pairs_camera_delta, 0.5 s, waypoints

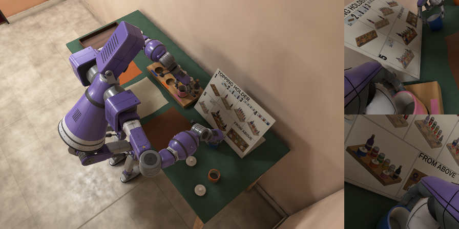R 229 145 1454, 2 52 85, 94 -30 16, 50, tips 14 14 124, 24 79 125, 7 80 125, -10 44 56. L 65 -154 1595, 1 52 85, -92 -33 22, 51, tips 14 -13 124, 24 -78 125, 7 -78 125, -10 -43 56. Base. Camera 1367, -1 -52 -85

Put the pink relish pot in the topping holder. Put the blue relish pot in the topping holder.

R: position x=+0 y=+0 z=+0 grip=-15 thumb thumb_x=+2 thumb_y=+22 thumb_z=-4 index index_x=-1 index_y=-12 index_z=-2 middle middle_x=+0 middle_y=-11 middle_z=-3 ring ring_x=+0 ring_y=+0 ring_z=+0 | L: position x=+1 y=+4 z=+10 rotation rx=-0.5 ry=-0.8 rz=+0.5 grip=-15 thumb thumb_x=+1 thumb_y=-23 thumb_z=-4 index index_x=-1 index_y=+11 index_z=-2 middle middle_x=+0 middle_y=+12 middle_z=-3 ring ring_x=+0 ring_y=+0 ring_z=+0 | base forward=+0 left=+0 turn_left=+0.0
